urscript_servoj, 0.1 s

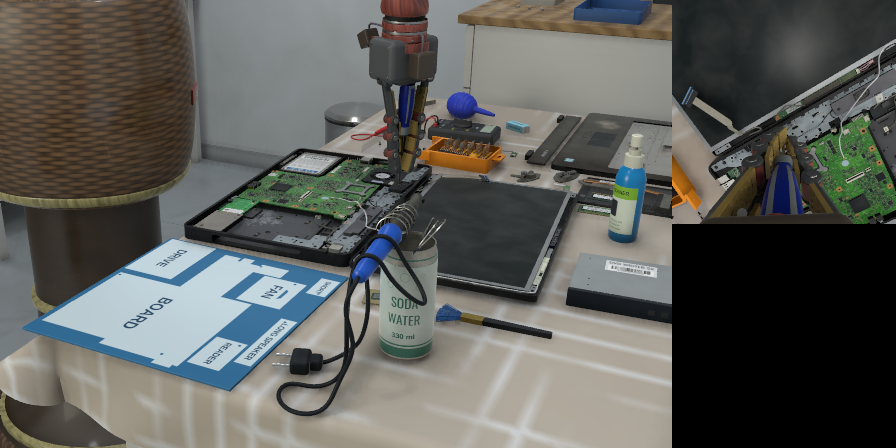R joints 28 33 37 82 1 27 23, 539 -272 70, 0 0 -100, -79 -62 0, 11. Torso joints 265. Base. Camera 416 -1443 457, 2 92 -39, 100 -2 1
servoj([0.4937, 0.5771, 0.6526, 1.4374, 0.0093, 0.4719, 0.4048])
rq_move(235)
set_torso([0.265])
set_base([0.000, 0.000, 0.0000])

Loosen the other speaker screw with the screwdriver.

servoj([0.4921, 0.5829, 0.6524, 1.4315, 0.0059, 0.4744, -0.1228])
rq_move(252)
set_base([0.000, 0.000, 0.0001])
